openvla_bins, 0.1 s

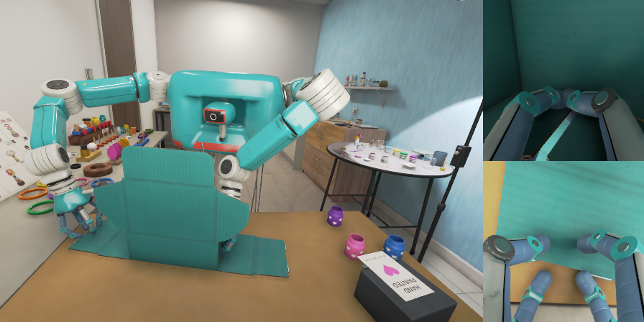R -432 190 621, 23 91 35, -56 42 -71, 37, tips 0 -25 123, 25 0 123, 0 26 123, -25 0 123. L -58 231 581, -18 97 -15, -65 0 76, 7, tips 0 6 121, 3 0 121, 0 -14 119, -12 0 118. Base. Camera 425, 6 -94 -32

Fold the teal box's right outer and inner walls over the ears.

128 127 129 114 128 125 79 128 128 128 128 128 128 128 128 128 128 128 128 128 128 128 128 128 128 0 128 128 128 128 128 128 128 128 128 128 128 128 128 128 128
